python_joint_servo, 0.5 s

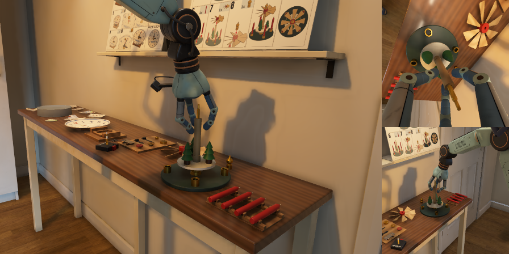R joints 14 7 98 12 46 -20, 516 -92 147, 31 4 -95, 95 -2 31, 30, tips 0 -23 147, 20 12 146, -20 12 147. Torso joints 124. Base. Camera -22 -582 305, 71 67 -22, 69 -72 4
arm.servo_j([0.239, 0.131, 1.715, 0.218, 0.798, -0.341])
arm.gripper.move(0.030)
arm.move_thumb(0.000, -0.023, 0.147)
arm.move_index(0.020, 0.012, 0.146)
arm.move_middle(-0.020, 0.012, 0.147)
torso.move(0.124)
base.move(0.000, 0.000, 0.000)

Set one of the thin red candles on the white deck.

arm.servo_j([0.247, 0.082, 1.590, 0.186, 0.975, -0.254])
arm.gripper.move(0.029)
arm.move_thumb(0.000, -0.023, 0.146)
arm.move_index(0.020, 0.011, 0.146)
arm.move_middle(-0.020, 0.011, 0.147)
